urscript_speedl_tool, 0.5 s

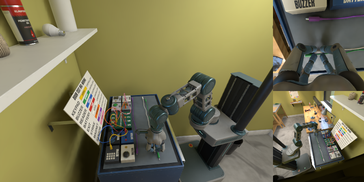R 94 676 422, 0 100 0, 72 0 70, 21, tips 0 -20 158, 20 0 158, 0 20 158, -19 0 158. Base. Camera 1676, -1 55 83, 100 1 0

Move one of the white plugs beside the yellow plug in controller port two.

speedl(in_tool([-0.005, 0.005, 0.012, -0.01, 0.00, 0.00]), a=5)
rq_move(222)
set_thumb([0.000, 0.000, 0.000])
set_index([0.000, 0.000, 0.000])
set_middle([0.000, 0.000, 0.000])
set_ring([0.000, 0.000, 0.000])
set_base([0.000, 0.000, 0.000])
